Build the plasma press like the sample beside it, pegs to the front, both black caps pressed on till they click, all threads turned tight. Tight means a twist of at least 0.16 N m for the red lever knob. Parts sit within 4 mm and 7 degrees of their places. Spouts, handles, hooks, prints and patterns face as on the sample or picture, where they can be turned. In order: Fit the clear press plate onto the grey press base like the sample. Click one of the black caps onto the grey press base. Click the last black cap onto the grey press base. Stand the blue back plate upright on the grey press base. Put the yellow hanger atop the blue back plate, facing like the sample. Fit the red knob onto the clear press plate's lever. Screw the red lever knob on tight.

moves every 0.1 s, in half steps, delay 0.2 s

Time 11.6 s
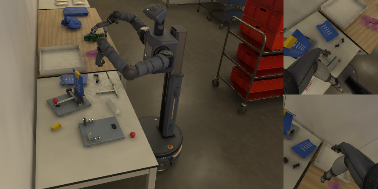C534 R427714771476597493408475472096t515488623i521606624m504606625r487607622l472604602e493703850 L450730692555575536583445488096t515512623i524395624m506394625r490460566l478461560e493698608

L497520503476490497500e490438531
L497516497477490499500e496444526
L494514492477490499500e498448527
L492512487479490500500e498452527
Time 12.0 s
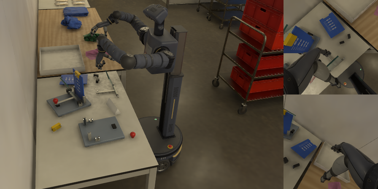C534 R427714771476597492408475472096t515488623i521606624m504606625r487607622l472604602e493704850 L450735692555579526582442504096t515512623i524395624m506394625r490460566l478461560e491684614

L492510487483490501500e502458521
L494508486485490502500e503466518
L496506486487492500500e503470516
L495502488491494501500e504476514
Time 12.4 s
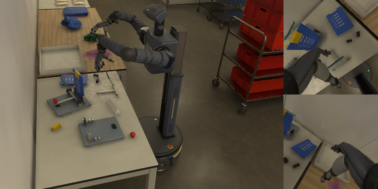C534 R427714771476597492408474472096t515488623i521606624m504606625r487607622l472604602e493703850 L448737689553583519581444518096t515512623i524395624m506394625r490460566l478461560e491675619

L496502492493496502500e503482509
L498502493496498501500
hold
hold
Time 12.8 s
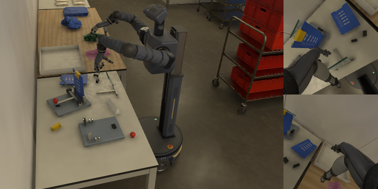C534 R427714771476597492408474472096t515488623i521606624m504606625r487607622l472604602e493703850 L447738687552584516580446524096t515512623i524395624m506394625r490460566l478461560e491671622

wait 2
Lt500495501i500508501m500505500
L500502500t500488501i500515501m500512500
L500506500t500488501i500513500m500512500
L500508500t500487500i500511500m500512500
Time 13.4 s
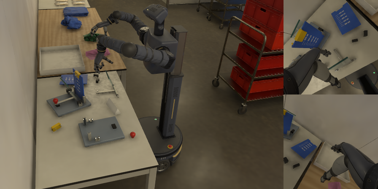C534 R427714771476597492408475472096t515488623i521606624m504606625r487607622l472604602e493703850 L447738687552584516580446524095t515509624i524401625m506397625r490460566l478461560e491671621

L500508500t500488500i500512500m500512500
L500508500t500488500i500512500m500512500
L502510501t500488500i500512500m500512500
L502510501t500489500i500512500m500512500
